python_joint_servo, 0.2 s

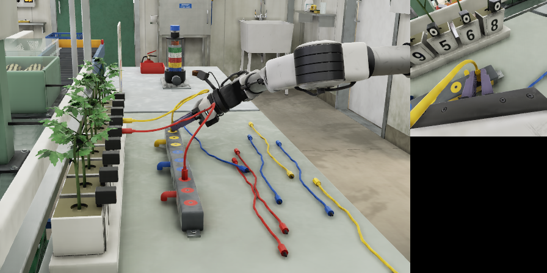R joints 0 90 108 98 156 64 -95, 750 -470 58, 75 -41 -52, -48 -88 0, 11. Torso joints 673. Base. Camera 1168 811 432, -35 -89 -29, -93 36 2
arm.servo_j([0.007, 1.564, 1.877, 1.703, 2.717, 1.122, -1.664])
arm.gripper.move(0.011)
torso.move(0.673)
base.move(0.000, 0.000, 0.000)

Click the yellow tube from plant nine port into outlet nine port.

arm.servo_j([0.010, 1.580, 1.873, 1.698, 2.660, 1.113, -1.639])
arm.gripper.move(0.000)
torso.move(0.670)
